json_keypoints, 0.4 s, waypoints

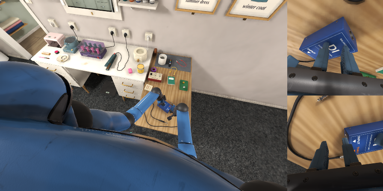R 466 -96 792, 19 7 -98, 29 95 13, 32. L 534 14 781, 18 -34 -92, 88 47 0, 29. Base. Camera 84 25 1656, 45 18 -87, 38 -93 0
{"right": {"points": [443.9, -104.5, 909.4, 458.8, -120.6, 788.5, 473.9, -70.8, 795.1]}, "left": {"points": [512.2, 54.7, 892.0, 555.4, 25.3, 781.3, 512.3, 2.5, 781.2]}, "base": [0.0, 0.0, 0.000]}

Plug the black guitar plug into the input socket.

{"right": {"points": [418.5, -63.8, 905.8, 409.0, -84.8, 784.6, 453.0, -48.1, 788.4]}, "left": {"points": [512.0, 54.6, 874.3, 554.3, 25.8, 763.0, 510.9, 2.9, 763.2]}, "base": [0.0, -0.3, 0.000]}
